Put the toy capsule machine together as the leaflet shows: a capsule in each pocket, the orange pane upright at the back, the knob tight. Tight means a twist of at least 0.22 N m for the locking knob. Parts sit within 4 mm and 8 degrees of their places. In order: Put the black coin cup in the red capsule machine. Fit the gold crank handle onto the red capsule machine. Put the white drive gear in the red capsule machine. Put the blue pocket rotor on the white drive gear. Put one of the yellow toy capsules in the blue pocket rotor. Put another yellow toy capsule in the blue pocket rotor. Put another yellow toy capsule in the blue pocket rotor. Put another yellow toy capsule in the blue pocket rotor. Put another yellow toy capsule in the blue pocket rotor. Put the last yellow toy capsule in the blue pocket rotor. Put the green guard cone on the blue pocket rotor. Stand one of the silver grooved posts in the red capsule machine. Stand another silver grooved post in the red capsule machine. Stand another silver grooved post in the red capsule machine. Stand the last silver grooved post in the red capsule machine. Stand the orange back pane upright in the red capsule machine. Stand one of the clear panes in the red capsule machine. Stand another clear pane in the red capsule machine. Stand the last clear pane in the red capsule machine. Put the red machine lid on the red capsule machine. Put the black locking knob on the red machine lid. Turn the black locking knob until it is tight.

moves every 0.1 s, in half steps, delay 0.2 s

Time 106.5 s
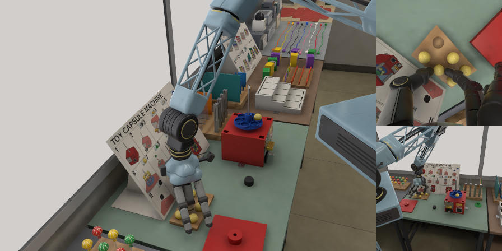C531 R486688446500600500533500405022t500476675i530623658m500521677r470622659e546530489

Ri500492506r500492506
Ri500492505r500492505
Ri500492505r500492505
Ri500492505r500492505
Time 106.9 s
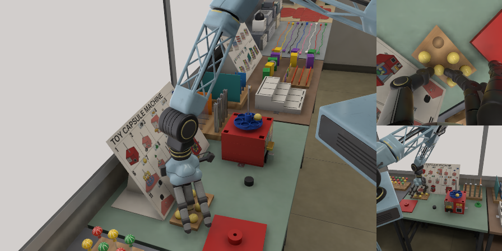C531 R486688446500600500533500405020t500477675i530614665m500520677r470614666e546530488

R500496500i500492505r500492505
R503476502500504500500i500492505r500492505
R508456507499510502500i500491504r500493504
R520444521498520503500
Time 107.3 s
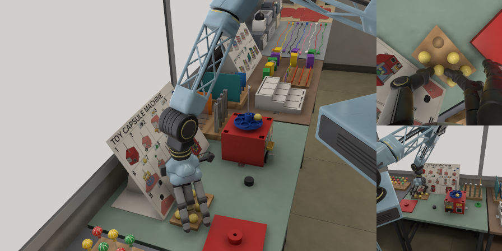C531 R485688446500600500533500405020t500477675i530605671m500520677r470604672e546530488

R536448534498530503500i500495502e550446517
R548452545500536504500e558444519
R551458547500538504500
R552462550500538504500
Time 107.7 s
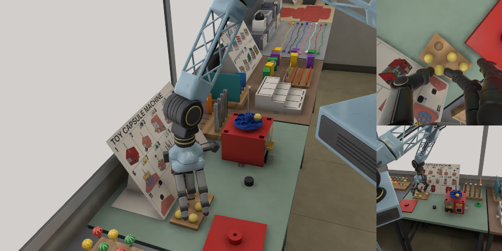C531 R489679450498600500520500402020t500477675i530596675m500520677r470598675e552521490

R555466554500538504500
R556468555500536504500
R557470553500536504500
R558470556500536504500e561456507
